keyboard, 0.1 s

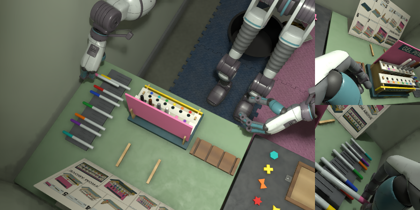R -266 1065 565, -23 97 4, -42 -6 -91, 6, tips 22 44 153, 29 70 154, 6 70 154. L 308 983 378, -65 47 60, 51 -31 80, 40, tips 21 -28 153, 30 -88 155, 6 -88 154. Camera 1147, -1 93 37, 100 1 0

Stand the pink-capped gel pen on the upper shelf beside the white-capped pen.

R> d11 r12 s5 q2 j4 x6
